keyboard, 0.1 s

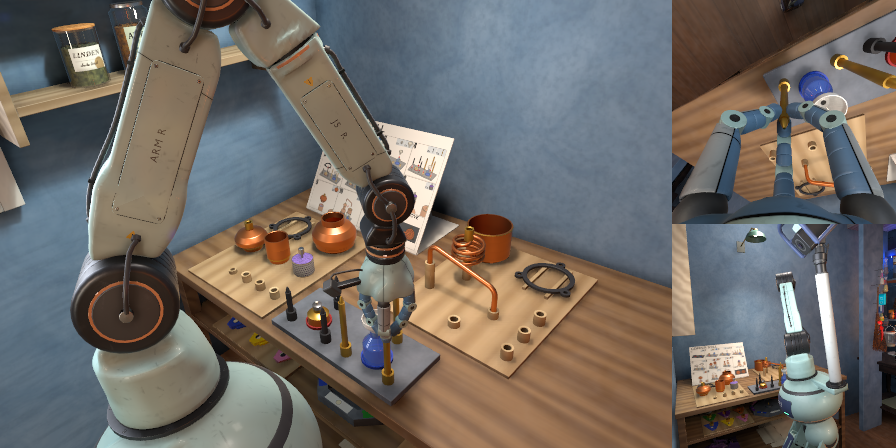R 40 559 622, -2 100 -1, 17 1 99, 7, tips 0 -11 146, 11 6 146, -9 5 146. Base. Camera 1472, -4 49 87, 100 8 0

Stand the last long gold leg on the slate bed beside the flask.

> x2 thumb 0 -7 3 index 7 6 4 middle -7 5 3
